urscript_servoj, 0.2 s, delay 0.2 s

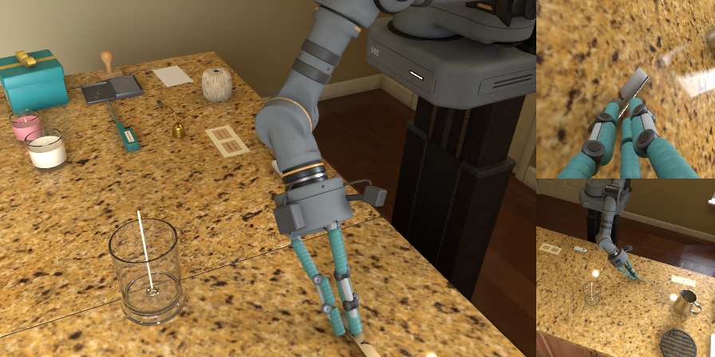R joints -97 90 70 79 49 56 -61, 468 404 23, -1 67 -74, -1 74 67, 16. Torso joints 893. Camera 769 791 598, -34 -75 -57, -91 42 0
servoj([-1.6938, 1.5779, 1.2249, 1.3750, 0.8602, 0.9705, -1.0691])
rq_move(224)
set_torso([0.893])

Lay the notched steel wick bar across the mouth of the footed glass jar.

servoj([-1.6932, 1.5780, 1.2309, 1.3737, 0.8659, 0.9698, -1.0765])
